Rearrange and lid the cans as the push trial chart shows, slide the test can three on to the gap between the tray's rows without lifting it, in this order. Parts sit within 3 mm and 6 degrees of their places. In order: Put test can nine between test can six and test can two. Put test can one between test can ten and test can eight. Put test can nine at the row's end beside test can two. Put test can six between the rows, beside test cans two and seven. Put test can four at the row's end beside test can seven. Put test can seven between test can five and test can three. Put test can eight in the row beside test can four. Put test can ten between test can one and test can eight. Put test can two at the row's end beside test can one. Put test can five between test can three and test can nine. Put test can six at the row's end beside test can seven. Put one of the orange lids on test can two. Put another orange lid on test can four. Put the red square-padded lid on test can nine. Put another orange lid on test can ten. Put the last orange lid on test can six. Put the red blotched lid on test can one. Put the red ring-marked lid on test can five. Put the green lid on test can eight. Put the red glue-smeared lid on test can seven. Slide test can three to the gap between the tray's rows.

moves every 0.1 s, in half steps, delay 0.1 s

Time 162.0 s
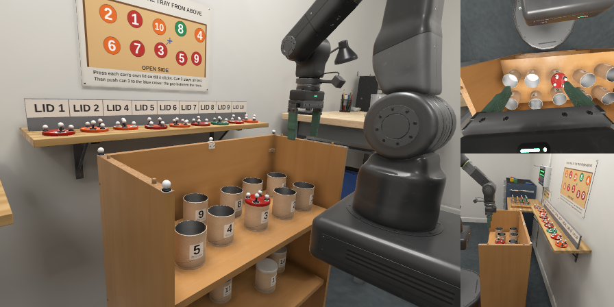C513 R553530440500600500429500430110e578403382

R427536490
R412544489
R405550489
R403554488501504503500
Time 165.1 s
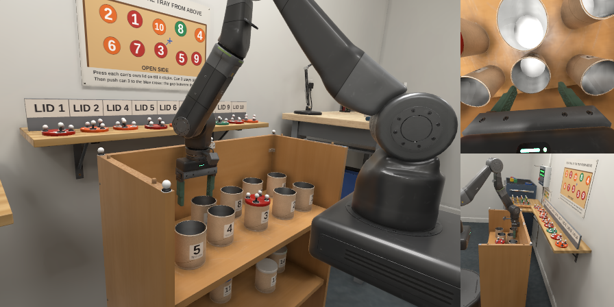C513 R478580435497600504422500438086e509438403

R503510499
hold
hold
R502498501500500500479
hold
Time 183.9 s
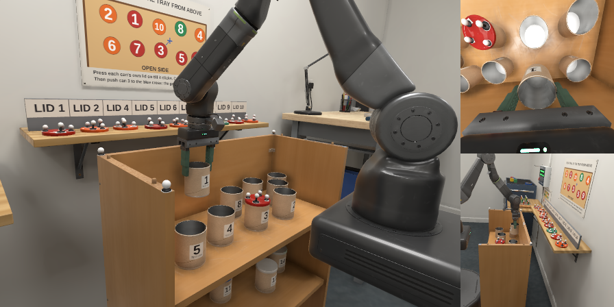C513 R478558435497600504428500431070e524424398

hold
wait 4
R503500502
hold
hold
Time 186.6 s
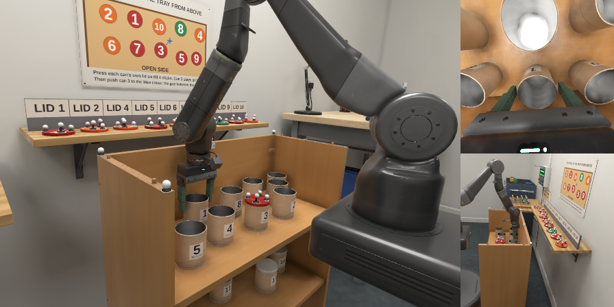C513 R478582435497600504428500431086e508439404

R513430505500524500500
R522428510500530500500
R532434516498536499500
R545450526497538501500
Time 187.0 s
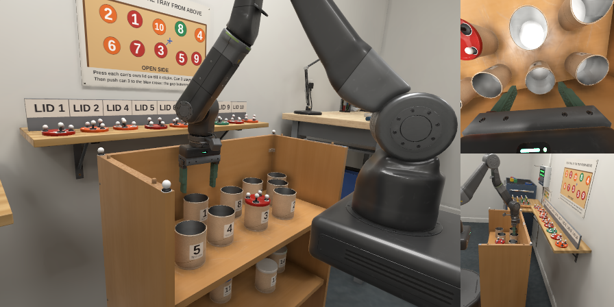C513 R481568436497600504418500443086e517430402

R554466534497538501500
R561482538498536499500
R563492539500536500500
R562498540500538500500
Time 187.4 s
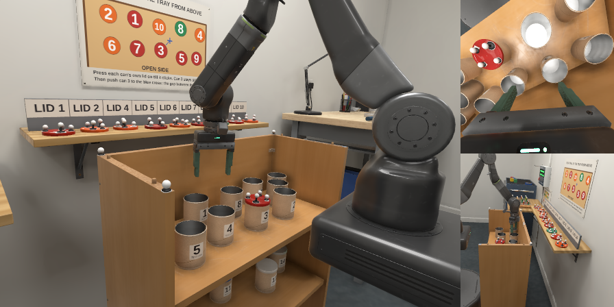C513 R491561443498600503405499467086e527424405

R564504541498538499500
R564508541498538499500
R562510540500538500500
R562512540500536500500
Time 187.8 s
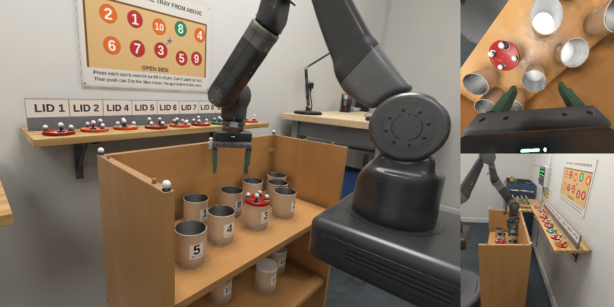C513 R505561452499600502400499495086e532423411

R562512540500536500500
R564512541498538499500
R563510539498538499500
R563510539500538500500
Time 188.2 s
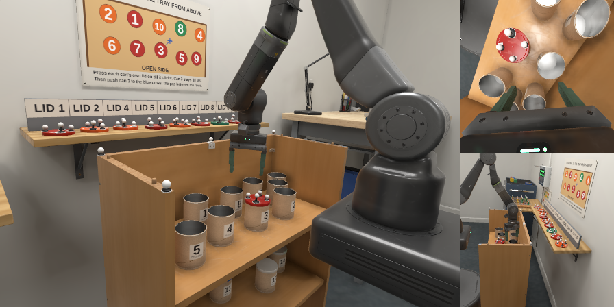C513 R518564461499600502403499523086e537424419

R563510539500536500500
R563510539498536499500
R563510539498536499500
R566510538500534500500
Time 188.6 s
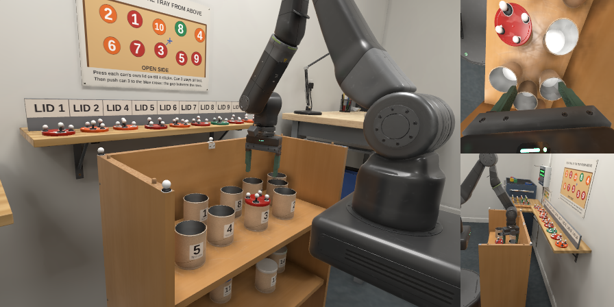C513 R531567469500600500412499548086e543426427

R564510537501528498500
R552508530501518498500
R536506521500508500500
R519502511
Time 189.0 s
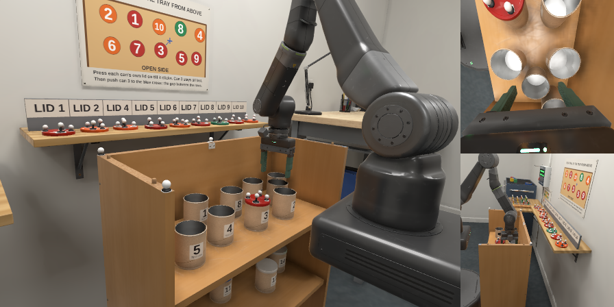C513 R544569477500600500424500565086e549428435

hold
hold
hold
hold
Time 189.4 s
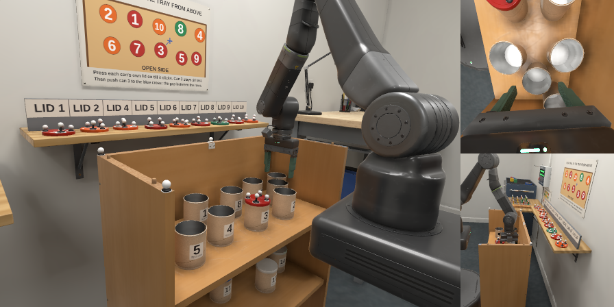C513 R546570479500600500425500566086e551429436

hold
R499498497
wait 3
R502520497
R502540497
R501552498
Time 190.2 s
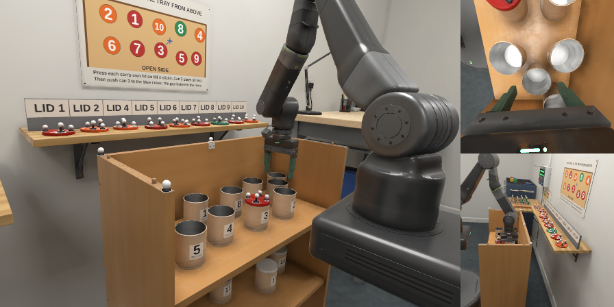C513 R546571478500600500424500566086e550429437

R500548500
R501538498
R502526497
hold
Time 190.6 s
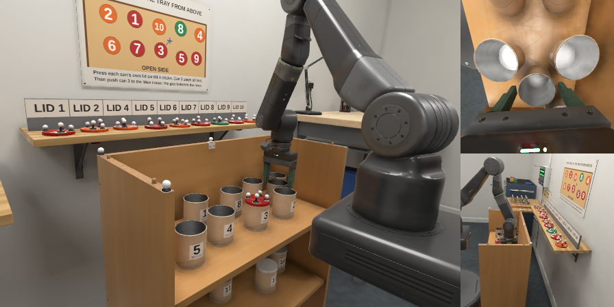C513 R546581478500600500424500566086e546437444

R501502498501502498500
hold
R499500497500500500479
hold
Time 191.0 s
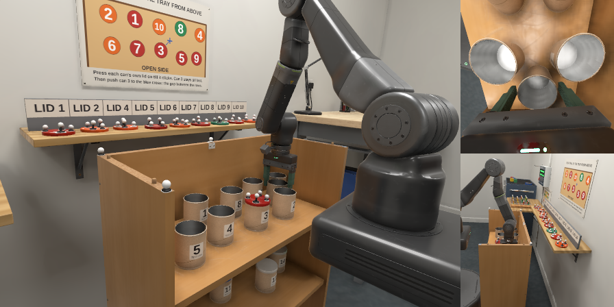C513 R546583478501600500425500566086e546438444

hold
hold
hold
hold
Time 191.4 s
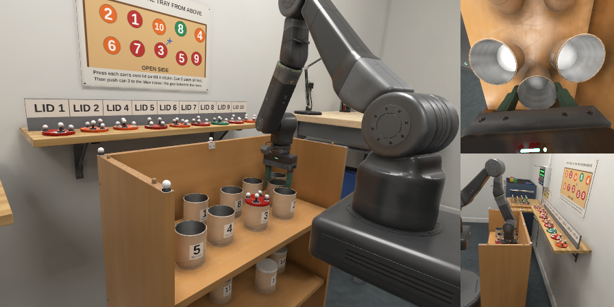C513 R546583478500600500425500566070e546438445

R505494499500500500492
R517488498
R534482497
R555476492
R569476484
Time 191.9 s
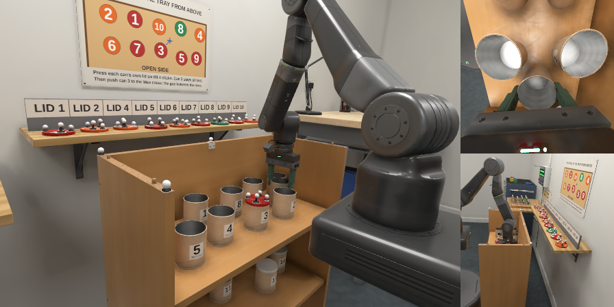C513 R550581478500600500425500566070e549436444

R576482477
R566488478
R547490483
R528494488
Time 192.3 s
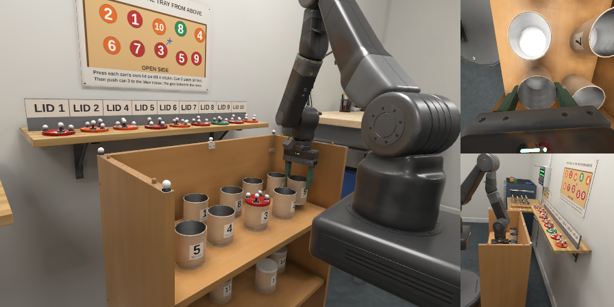C513 R564577475500600500425500566070e558432443

R511496493
hold
hold
hold
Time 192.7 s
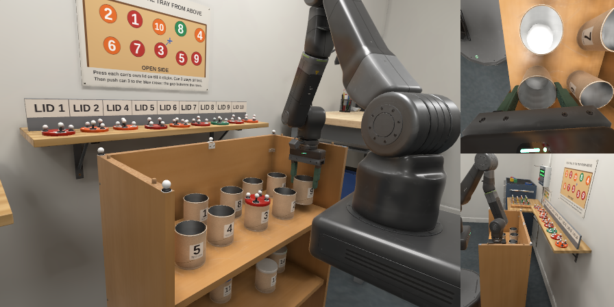C513 R568576473500600500425500566070e561431443

R499514497
R499528497
R498530499
R501524498500500500516
R501514498
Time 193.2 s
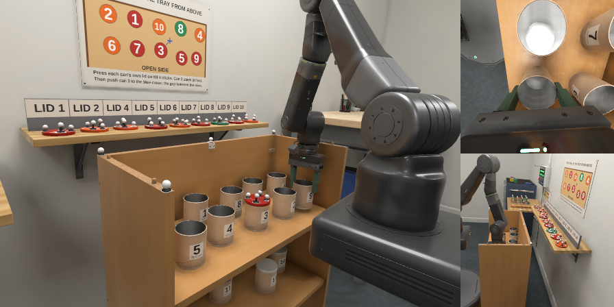C513 R568581473500600500425500566070e559434446

hold
hold
hold
hold
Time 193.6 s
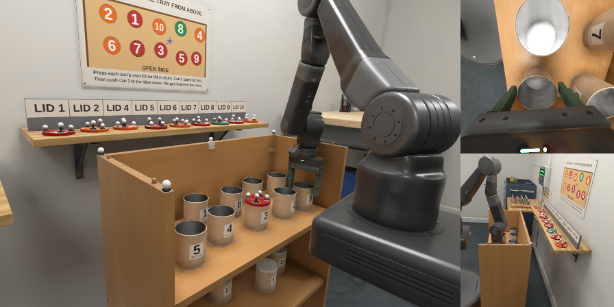C513 R568583473500600500425500566086e559436448

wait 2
R499482497
R498466496
R497458498
R491458504503502499493
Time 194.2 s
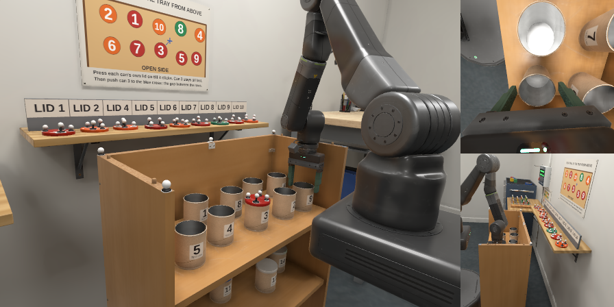C513 R568579473500600500425500566086e560433445

R480464523
R467470546505504496500
R456478569506506494500
R448482583508508493500
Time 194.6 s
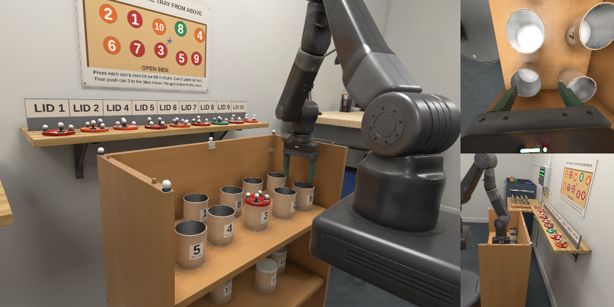C513 R562572480502600502426500568079e559429440

R447488585508508493500
R452494576506508494500
R463498557505506496500
R476498537
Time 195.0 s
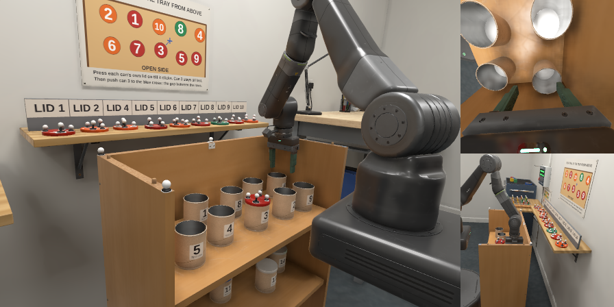C513 R552570497507600506431501572079e553433443

R488498516
hold
hold
hold
R499518497
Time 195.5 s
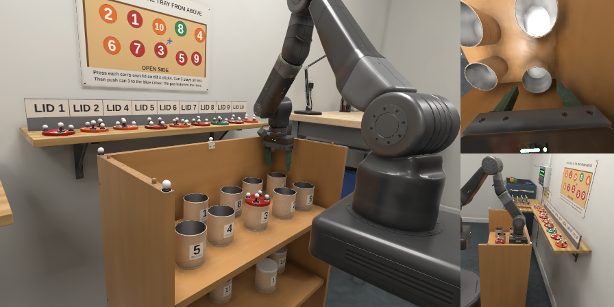C513 R549570501508599507431500572079e551435444

R499538497
R501550498
R501548498
R501538498
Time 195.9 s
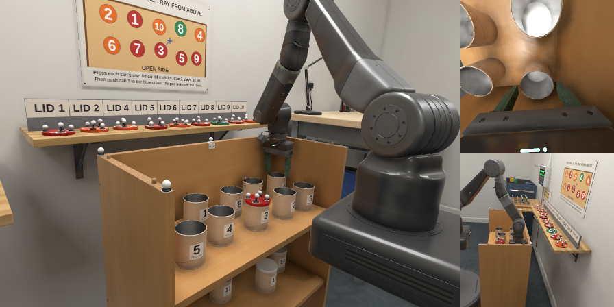C513 R549577500508599507431500572079e549440448

R499524497
R499510497
hold
hold
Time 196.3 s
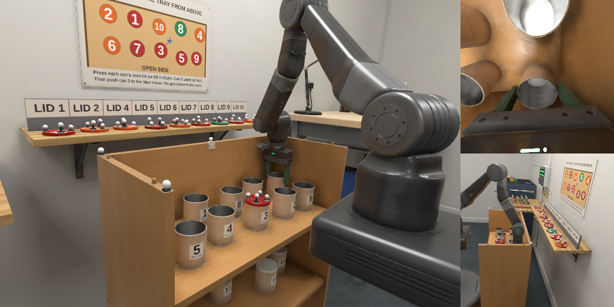C513 R549583500508599507431500572079e548444451

R501498498502500501486
hold
R501498498500500500500
hold
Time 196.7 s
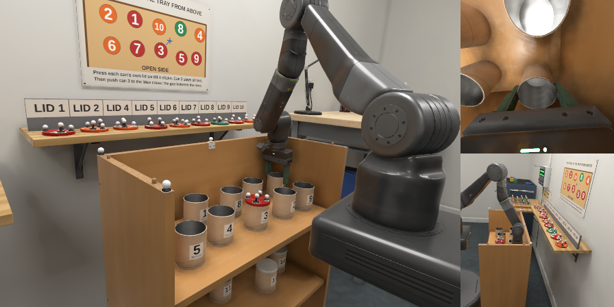C513 R549583500507599508431500572071e548444451

hold
R499498497500500500492
R499490497
R500476496
R499456486
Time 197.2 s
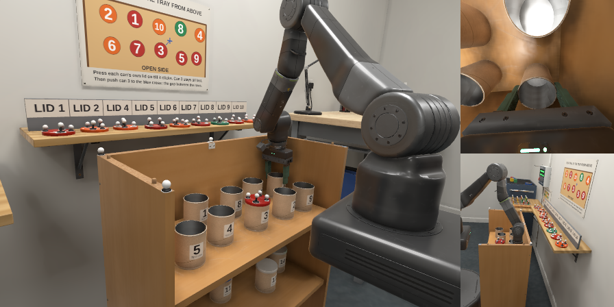C513 R549582500508599507431500572070e548443451

R496436467
R490424448
R490424430
R482432418
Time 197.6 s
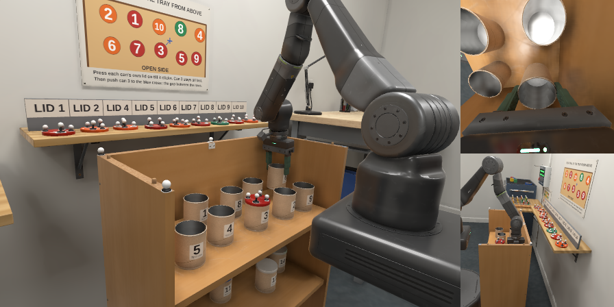C513 R548570494507599508431500572070e550433442

R472444412
R459460412
R446478413
R437492420
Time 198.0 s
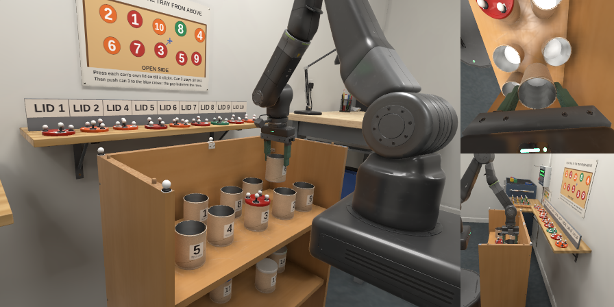C513 R543558477508599508431500572070e550422425

R436500426
R444502440
R460502456
R477500475
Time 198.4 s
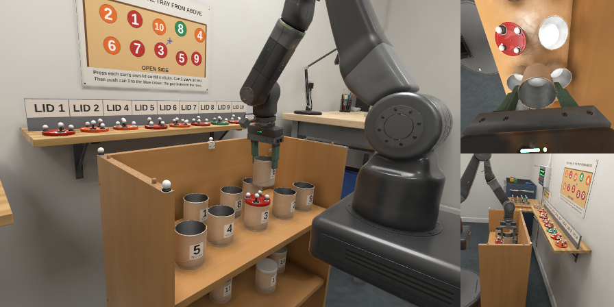C513 R530557461508599508431500572070e544419415

hold
R499500497
hold
hold
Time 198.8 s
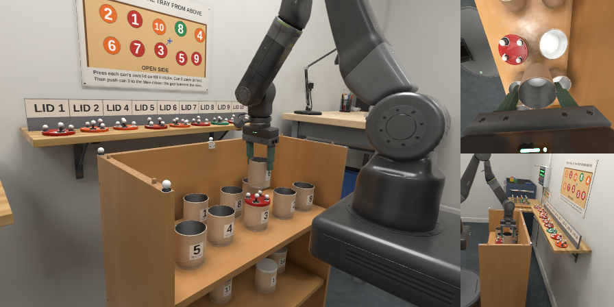C513 R527558458508599507431500572070e542419413

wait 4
R502520501
R502544501
R500570500
R500582500
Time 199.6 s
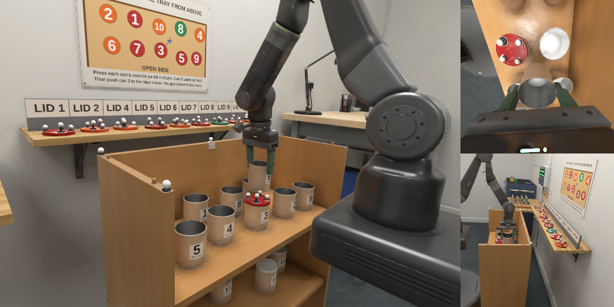C513 R527562459508599507431500572070e539422416

R501582498
R501568498
R501546498
R501528498502500501516
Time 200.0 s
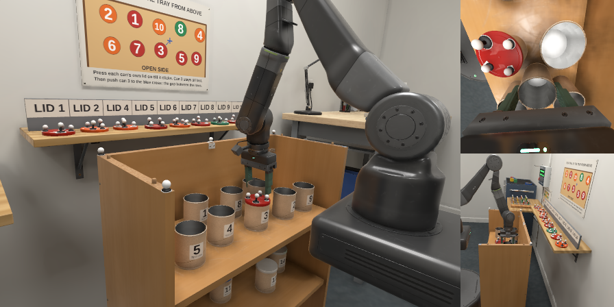C513 R527579459508599507431500572070e529433426

hold
R500502500
hold
hold
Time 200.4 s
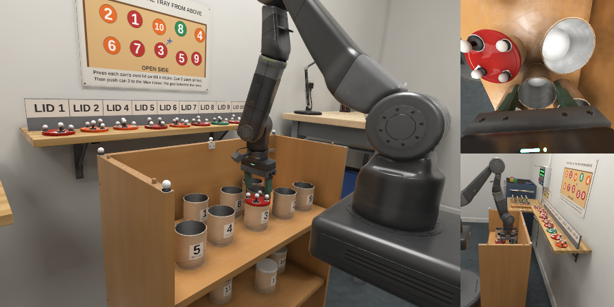C513 R527583458508599508431500572070e527436428

hold
hold
hold
R501484498
R499466497500498500500
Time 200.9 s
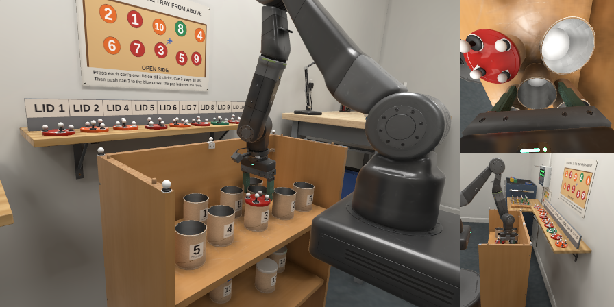C513 R527583459508599508431500572086e527436429

R498442492500494500500
R493426484500490500500
R486424471501486498500
R477434459501484498500
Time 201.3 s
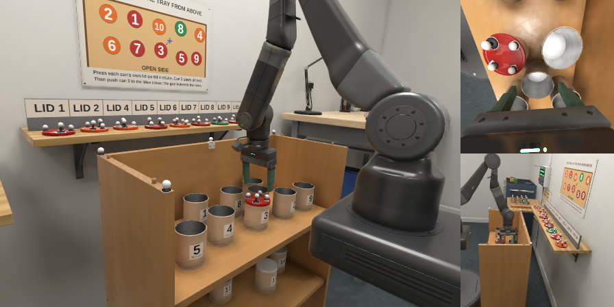C513 R526572457507599508428499569086e533428421

R465452441501480498500
R455470426501480498500
R449492415501478498500
R443508414503478499500
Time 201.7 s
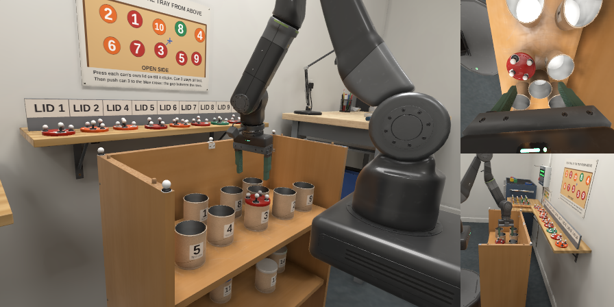C513 R519561445507599510419500559086e535420406

R441520413500478500500
R443526414500482500500
R446530421500490500500
R453530429500496500500
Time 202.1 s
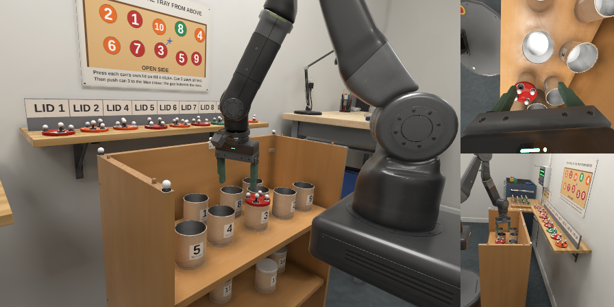C513 R507565427506599513411500546086e527421395

R464522450
R478516466
R488508484
hold
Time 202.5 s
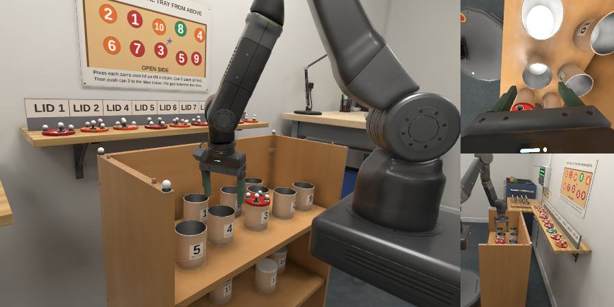C513 R499569416507599513410500544086e519425387

hold
hold
hold
hold
hold
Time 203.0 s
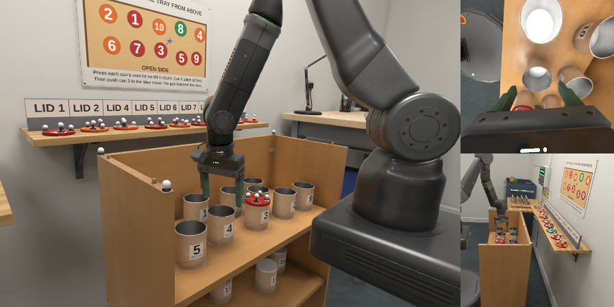C513 R498570415506599513410500544086e518426387

hold
R503518499
R503538499
R502550501
R502548501499498502500
R503538499
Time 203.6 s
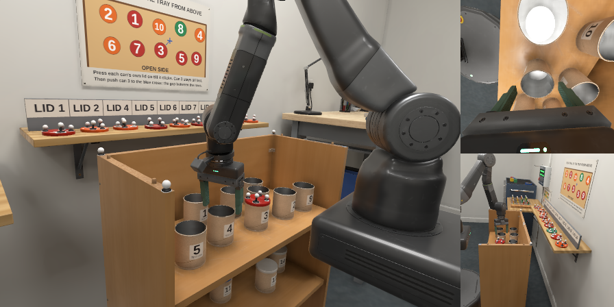C513 R498577415506599513410500544086e512431389

R503524499
R500510500
R500502500
hold
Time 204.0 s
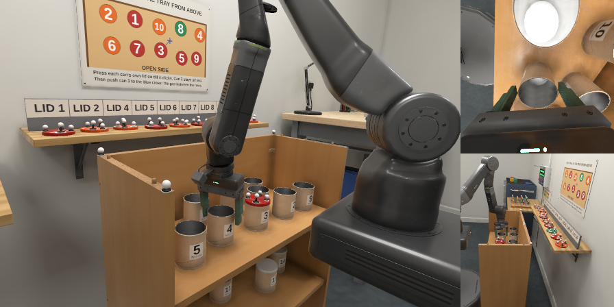C513 R498583415506599513410500544086e508436390

R503498499500500500479
hold
hold
hold
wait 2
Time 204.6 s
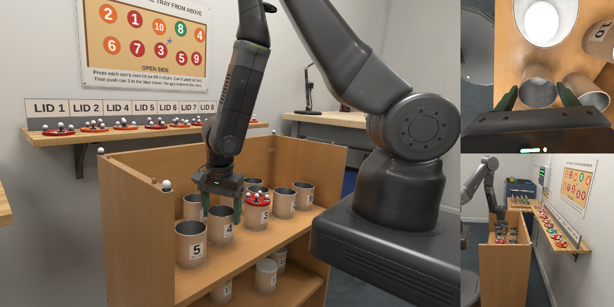C513 R498583415506599513410500544071e508436390

R501498503
R501488510500500500492
R503474518
R506454534
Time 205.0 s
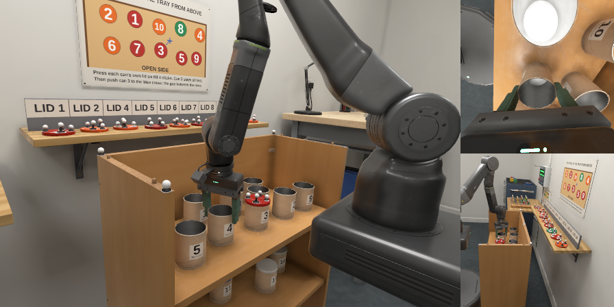C513 R498582416506599513410500544070e508435391

R507438548
R508424558
R509420565
R515420571
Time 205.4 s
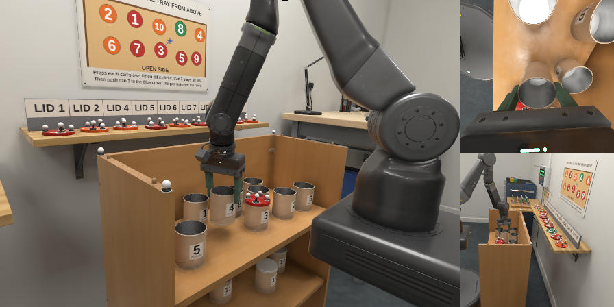C513 R499570425506599512410500544070e520426394

R520426574
R529436579
R537448584
R547464587
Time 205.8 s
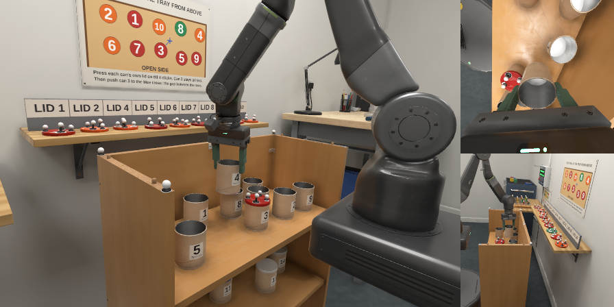C513 R503554441506599512410500544070e534418399

R557478586
R565492584
R568502583501500498504
R569512581
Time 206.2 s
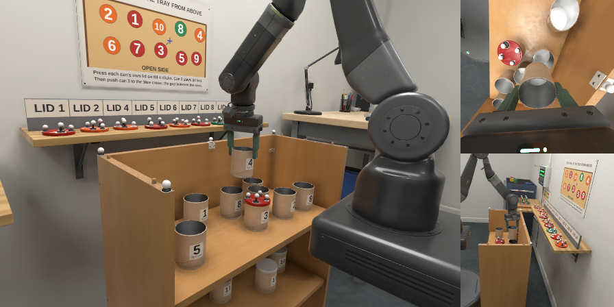C513 R514549459506599512410500544070e542417407

R571518578
R571520578
R571520578
R571520578502502501500
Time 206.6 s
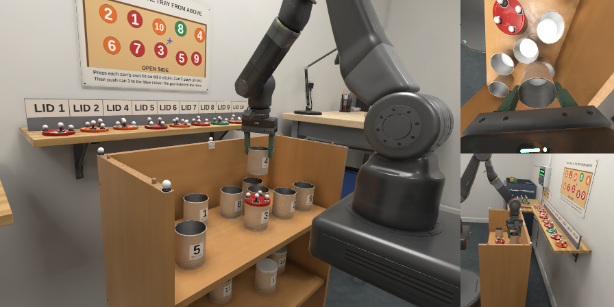C513 R529552476506599512410500544070e546420419

R569518577
R564516574
R554514566
R541508549
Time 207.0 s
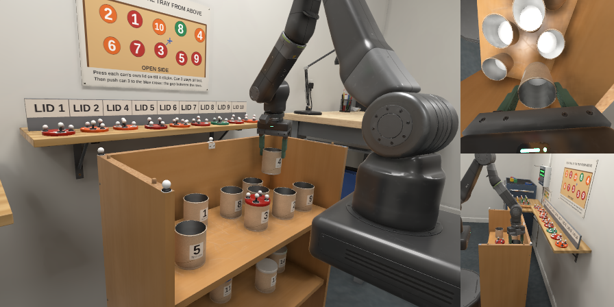C513 R543556493506599512410500544070e552425431

R526504531
R513500514
hold
hold
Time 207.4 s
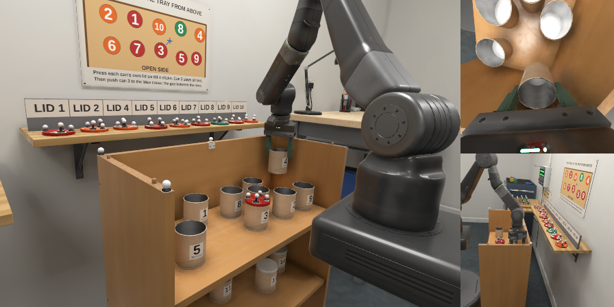C513 R550558501506599512410500544070e555428437

hold
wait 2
R498498496
hold
hold
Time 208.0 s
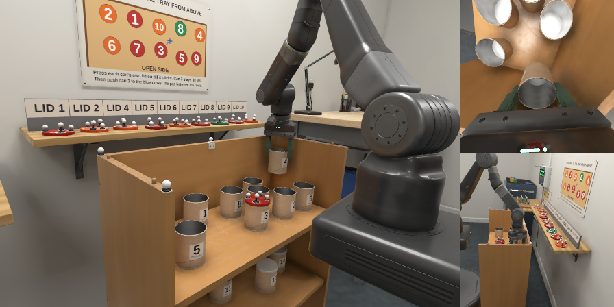C513 R549558501506599512410500544070e555428437

hold
R501520498
R502544497
R501568498
R501580498
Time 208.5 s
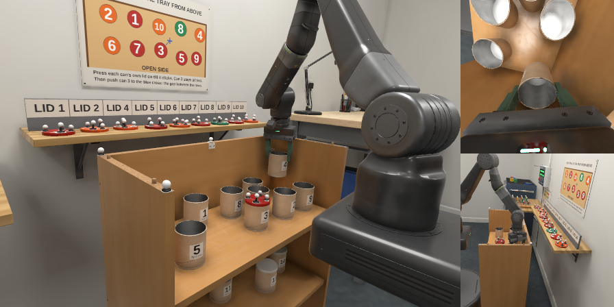C513 R549563501506599512410500544070e553430439

R501580498
R499568497
R499546497
R499528497500498500516
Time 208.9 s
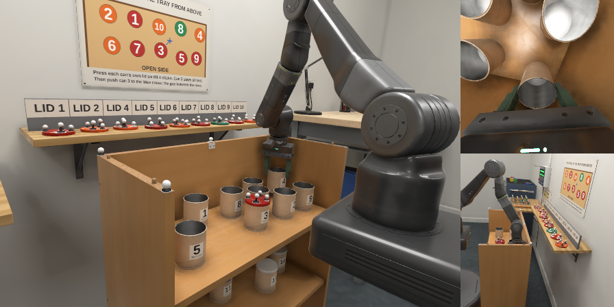C513 R549579501506599512410500544070e549440449

R501510498
hold
hold
hold
